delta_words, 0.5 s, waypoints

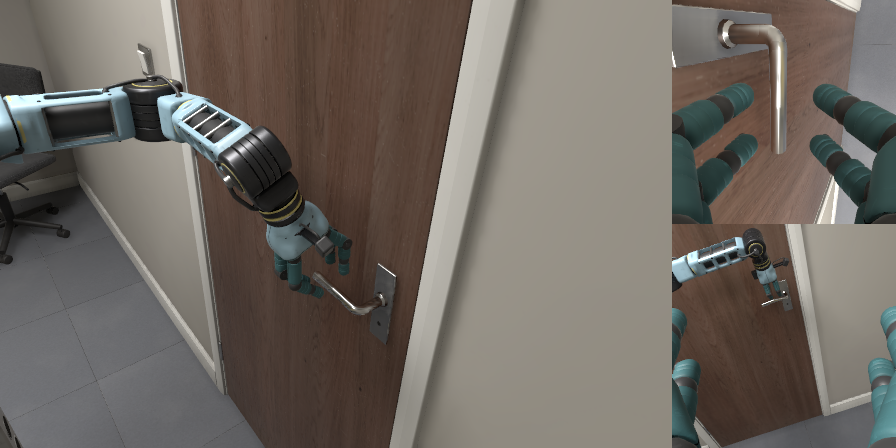R -551 218 153, 88 9 48, 45 22 -87, 112, tips 19 -66 131, 19 66 131, -19 66 131, -19 -66 131. L -1 434 542, 39 90 17, -72 42 -55, 34, tips 19 25 131, 19 -26 131, -19 -26 131, -19 26 131. Camera 1514, 2 54 84, 100 -4 0

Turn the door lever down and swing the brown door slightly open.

R right 0 tipaway 0 L right 11 down 52 away 34 ccw 1 close 12t500495500i500505500m500505500r500495500
